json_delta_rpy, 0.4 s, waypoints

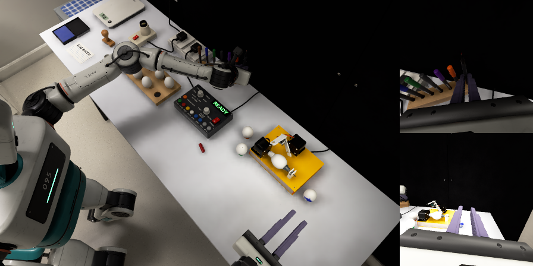R 807 -59 192, 69 71 -14, 71 -70 -7, 25. L 684 547 78, 32 71 -63, 91 -42 0, 9. Camera 620 -255 979, -8 49 -87, 100 7 -6

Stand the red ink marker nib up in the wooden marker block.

{"right": {"position": {"x": 0.2, "y": 0.0, "z": -0.4}, "grip": 0.20}, "left": {"position": {"x": -2.1, "y": -2.4, "z": -15.4}, "rotation": {"roll": 4.0, "pitch": -2.1, "yaw": -0.1}, "grip": 0.03}}
